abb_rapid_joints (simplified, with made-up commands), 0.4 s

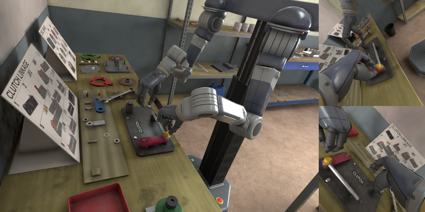R joints -3 22 -40 102 -6 -75 25, 481 43 114, 17 6 -98, 92 34 18, 28, tips 15 25 125, 24 69 126, 7 68 125, -10 40 66, -22 39 60. L joints 37 28 -23 89 58 -110 -78, 441 207 94, 4 -9 -99, -9 99 -10, 3, tips 15 -37 125, 24 -56 126, 6 -56 126, -10 -40 66, -22 -39 60. Torso joints 659. Base. Camera 743 694 527, -38 -77 -51, -92 36 15
T_ROB_R: MoveAbsJ [-2.9,21.8,-39.9,102.3,-5.5,-75.3,25.2], v10, fine, tool0;
T_ROB_R: g_MoveTo 28.2;
T_ROB_R: Set_thumb [14.7,25.3,124.6];
T_ROB_R: Set_index [23.8,68.7,125.9];
T_ROB_R: Set_middle [6.7,68.4,125.2];
T_ROB_R: Set_ring [-9.7,40.2,65.7];
T_ROB_R: Set_little [-21.7,39.4,59.8];
T_ROB_L: MoveAbsJ [37.2,28.0,-23.5,89.1,57.9,-110.3,-78.1], v10, fine, tool0;
T_ROB_L: g_MoveTo 3.5;
T_ROB_L: Set_thumb [15.3,-37.4,124.6];
T_ROB_L: Set_index [24.0,-56.2,125.7];
T_ROB_L: Set_middle [6.4,-55.6,125.7];
T_ROB_L: Set_ring [-9.8,-40.2,65.8];
T_ROB_L: Set_little [-21.6,-38.9,59.6];
Set_torso [659.5];
Set_base [0.0,0.0,0.0];

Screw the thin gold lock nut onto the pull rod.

T_ROB_R: MoveAbsJ [4.9,16.3,-36.4,107.4,-6.5,-71.1,19.4], v200, fine, tool0;
T_ROB_R: g_MoveTo 28.3;
T_ROB_R: Set_thumb [14.8,24.4,124.6];
T_ROB_R: Set_index [23.7,68.8,125.9];
T_ROB_R: Set_ring [-9.7,40.2,65.4];
T_ROB_R: Set_little [-21.5,39.4,59.9];
T_ROB_L: MoveAbsJ [33.7,29.1,-26.9,88.8,55.9,-112.0,-77.7], v80, fine, tool0;
T_ROB_L: g_MoveTo 3.4;
T_ROB_L: Set_thumb [15.4,-37.4,124.7];
T_ROB_L: Set_middle [6.4,-55.5,125.8];
T_ROB_L: Set_ring [-9.8,-40.3,65.9];
T_ROB_L: Set_little [-21.4,-39.5,59.3];
Set_base [-0.1,0.1,0.0];
